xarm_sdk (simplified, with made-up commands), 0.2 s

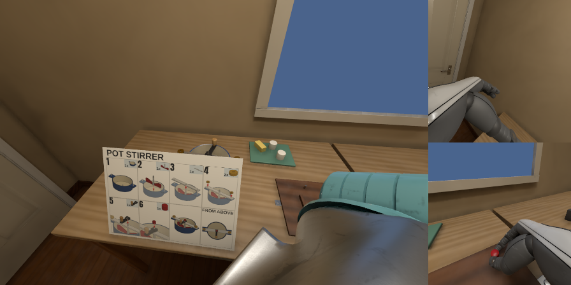R 21 -691 15, 71 -2 -71, -3 -100 0, 5, tips 15 31 124, 16 58 125, 6 44 69. L 531 160 523, 18 -88 -45, -98 -18 -3, 96, tips 15 12 123, 21 -106 124, 4 -106 125. Base. Head -40 40. Camera 116 -55 553, 58 -49 -64, -64 -76 0
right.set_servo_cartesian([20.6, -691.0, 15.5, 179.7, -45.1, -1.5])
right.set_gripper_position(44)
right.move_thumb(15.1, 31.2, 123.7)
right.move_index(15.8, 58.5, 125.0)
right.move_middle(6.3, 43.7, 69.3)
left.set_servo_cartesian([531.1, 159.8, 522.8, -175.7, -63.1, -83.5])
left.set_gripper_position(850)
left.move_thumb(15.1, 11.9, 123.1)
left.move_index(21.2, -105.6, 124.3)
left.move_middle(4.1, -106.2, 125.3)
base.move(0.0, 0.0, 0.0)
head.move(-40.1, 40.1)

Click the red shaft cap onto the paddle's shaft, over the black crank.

right.set_servo_cartesian([30.0, -684.0, 31.4, 179.7, -45.1, 1.0])
right.set_gripper_position(0)
right.move_thumb(16.2, 39.7, 121.6)
right.move_index(17.8, 49.5, 121.8)
right.move_middle(6.3, 43.7, 67.3)
